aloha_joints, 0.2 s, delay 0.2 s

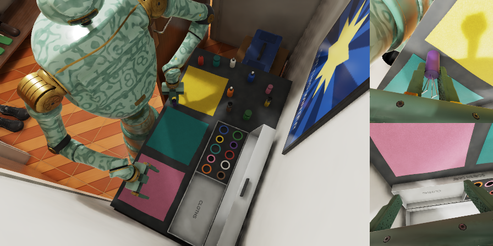R joints -7 21 -13 115 46 -88 24, 379 -218 162, 44 18 -88, -38 92 -1, 110. L joints 21 52 -100 115 12 -57 66, 142 176 45, 21 -25 -95, 75 66 -1, 23. Torso joints 574. Base. Camera 635 -207 1299, -27 24 -93, 75 66 -5
[0.361, 0.905, -1.752, 2.013, 0.217, -0.992, 1.149, 0.21, -0.116, 0.367, -0.227, 2.016, 0.795, -1.540, 0.417, 1.00, 0.574, 0.000, 0.000, 0.000]

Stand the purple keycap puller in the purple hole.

[0.379, 0.951, -1.738, 2.121, 0.275, -1.065, 1.139, 0.18, -0.116, 0.367, -0.227, 2.015, 0.795, -1.540, 0.417, 1.00, 0.574, 0.000, 0.000, 0.000]
